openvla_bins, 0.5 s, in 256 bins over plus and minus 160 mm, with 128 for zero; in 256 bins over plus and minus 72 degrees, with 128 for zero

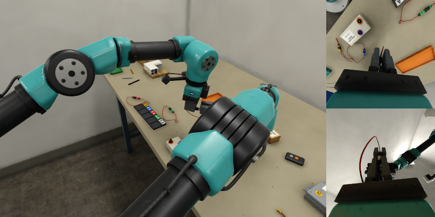R 144 -2 748, -94 -18 30, -33 70 -63, 9. L 99 -9 766, -9 77 63, 34 -57 75, 11. Camera 600, -4 -81 -59

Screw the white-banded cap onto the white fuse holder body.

131 126 136 36 111 158 0 128 128 128 128 128 128 0
